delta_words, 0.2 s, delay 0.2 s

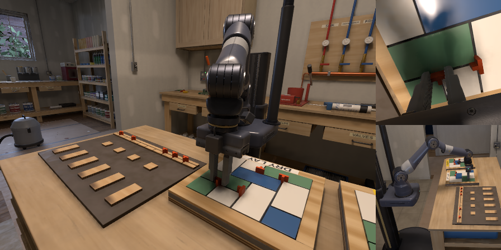R 79 240 396, 0 100 0, 78 -1 -62, 21. Base. Camera 290, 0 27 96, 100 -2 0

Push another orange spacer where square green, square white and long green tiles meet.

R down 1 open 15 B500500500
